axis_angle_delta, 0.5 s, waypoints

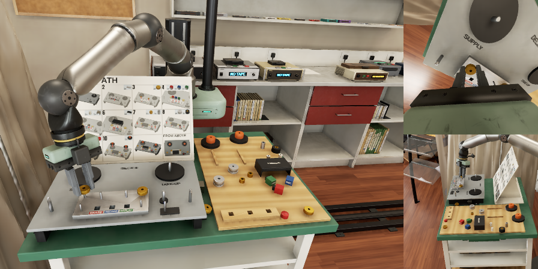R 685 -291 90, 13 11 -99, -67 74 0, 24. Base. Camera 1233 -111 509, -88 17 -45, 16 99 5

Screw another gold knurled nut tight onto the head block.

position: 0.2 0.1 -0.7; gripper: 1.4
base: 0.0 0.0 0.0
